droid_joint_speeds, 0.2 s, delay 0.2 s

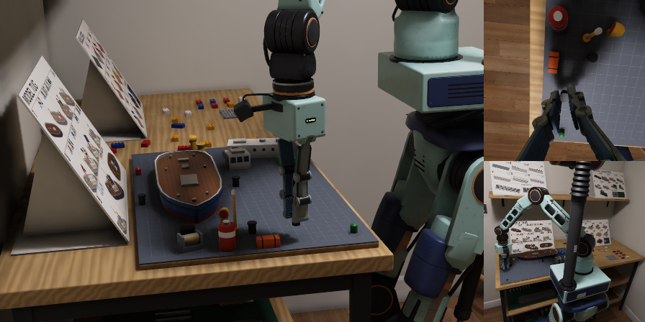R joints -43 47 6 92 -7 40 33, 396 398 886, 0 0 -100, 34 -94 0, 14. Torso joints 416. Base. Camera 646 1595 1321, -13 -95 -28, -99 15 -4

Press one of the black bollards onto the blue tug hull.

[0.43, -0.08, 0.01, 0.06, 0.00, 0.02, -0.42, 1.00, 0.000, 0.000, 0.000, 0.00]
